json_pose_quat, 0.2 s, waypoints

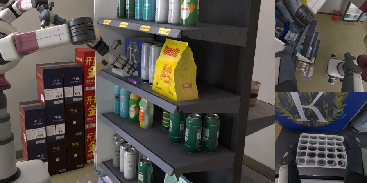R 663 -141 281, 74 1 -67, 12 -99 12, 126, tips 0 -75 145, 23 69 148, 0 69 148, -23 75 146. L 364 45 461, 17 -75 -64, -98 -16 -7, 126, tips 0 76 145, 23 -74 147, 0 -74 147, -23 -74 147. Camera -81 -1674 630, 46 85 -27, 88 -47 2
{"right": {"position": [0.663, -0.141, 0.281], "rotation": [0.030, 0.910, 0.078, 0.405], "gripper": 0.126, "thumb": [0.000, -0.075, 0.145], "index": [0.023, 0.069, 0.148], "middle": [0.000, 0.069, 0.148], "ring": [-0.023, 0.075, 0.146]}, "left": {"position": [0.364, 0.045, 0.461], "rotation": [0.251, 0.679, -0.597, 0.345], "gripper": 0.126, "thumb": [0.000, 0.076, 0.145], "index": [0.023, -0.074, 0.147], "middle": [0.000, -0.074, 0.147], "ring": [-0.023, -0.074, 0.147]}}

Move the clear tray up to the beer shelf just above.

{"right": {"thumb": [0.000, -0.079, 0.144], "index": [0.023, 0.073, 0.147], "middle": [0.000, 0.073, 0.147], "ring": [-0.023, 0.080, 0.143]}}
